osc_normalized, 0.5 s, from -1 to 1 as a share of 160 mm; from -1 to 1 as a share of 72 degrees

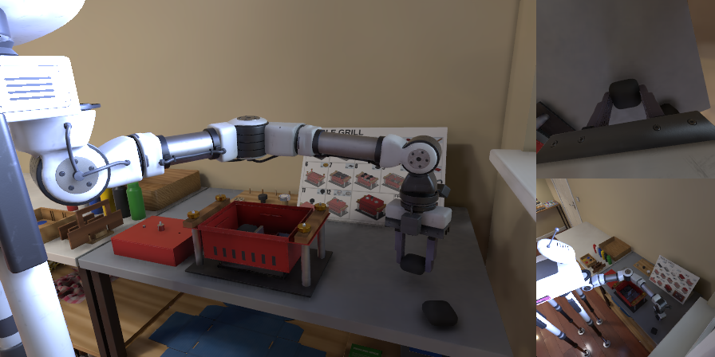R 685 -443 50, 0 0 -100, -4 -100 0, 47. Base. Camera 34 -621 423, 73 63 -28, 64 -77 -6

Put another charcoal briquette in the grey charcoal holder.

[-0.347, 0.404, 0.460, -0.001, -0.003, 0.079, 0.33, 0.000, 0.000, 0.000]
